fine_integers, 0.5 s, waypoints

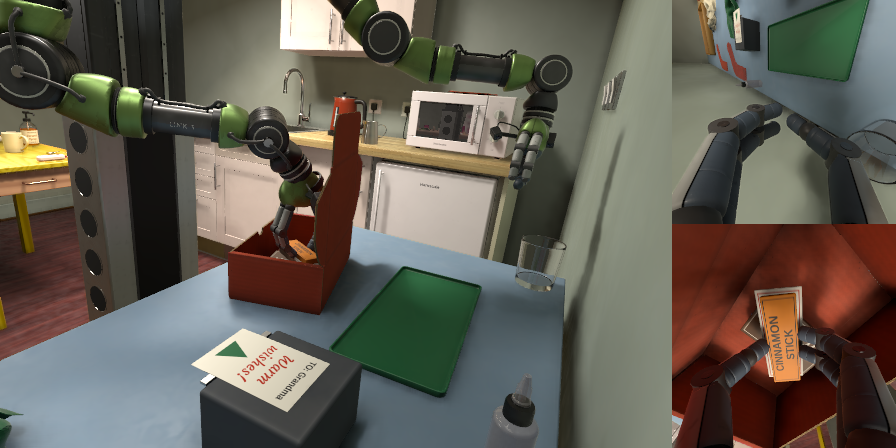R 331 43 64, 3 0 -100, -45 -89 -1, 29, tips 0 -24 145, 12 22 146, -12 22 146. L 678 270 230, 0 -79 -61, 0 61 -79, 5, tips 0 12 145, 12 -10 147, -12 -11 147. Base. Camera 748 -566 358, -46 83 -31, 86 51 7
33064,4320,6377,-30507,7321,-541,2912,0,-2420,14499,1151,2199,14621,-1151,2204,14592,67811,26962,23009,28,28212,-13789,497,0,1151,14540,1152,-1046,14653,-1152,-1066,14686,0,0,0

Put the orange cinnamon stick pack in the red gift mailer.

33101,4261,6317,-30504,7324,-572,3748,0,-2904,14525,1152,2735,14632,-1152,2677,14600,67829,26976,23004,30,28209,-13791,476,0,1143,14543,1151,-1013,14700,-1151,-1058,14690,-12,21,3
